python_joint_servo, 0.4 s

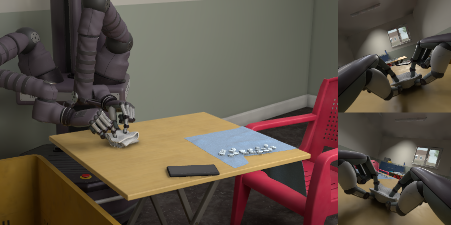R joints 27 88 64 93 -19 12 -58, 579 215 35, -9 72 -69, 43 65 62, 6, tips 16 19 140, 16 43 141, 7 37 67, -9 36 59, -23 35 53. L joints -23 58 -12 131 53 -88 17, 528 244 32, 67 23 -70, -43 -65 -63, 1, tips 16 -28 140, 15 -50 141, 7 -37 67, -9 -36 59, -23 -34 53. Torso joints 231. Camera 2419 403 613, -97 0 -26, 0 100 1
right.servo_j([0.471, 1.537, 1.108, 1.619, -0.333, 0.201, -1.018])
right.gripper.move(0.006)
right.move_thumb(0.016, 0.019, 0.140)
right.move_index(0.016, 0.043, 0.141)
right.move_middle(0.007, 0.037, 0.067)
right.move_ring(-0.009, 0.036, 0.059)
right.move_little(-0.023, 0.035, 0.053)
left.servo_j([-0.398, 1.012, -0.215, 2.289, 0.919, -1.542, 0.302])
left.gripper.move(0.001)
left.move_thumb(0.016, -0.028, 0.140)
left.move_index(0.015, -0.050, 0.141)
left.move_middle(0.007, -0.037, 0.067)
left.move_ring(-0.009, -0.036, 0.059)
left.move_little(-0.023, -0.034, 0.053)
torso.move(0.231)

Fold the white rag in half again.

right.servo_j([0.477, 1.531, 1.103, 1.627, -0.331, 0.204, -1.017])
right.gripper.move(0.000)
right.move_thumb(0.016, 0.029, 0.138)
right.move_index(0.017, 0.034, 0.138)
left.servo_j([-0.400, 1.012, -0.208, 2.291, 0.924, -1.536, 0.301])
left.gripper.move(0.000)
left.move_thumb(0.015, -0.036, 0.138)
left.move_index(0.016, -0.041, 0.138)
left.move_middle(0.007, -0.037, 0.066)
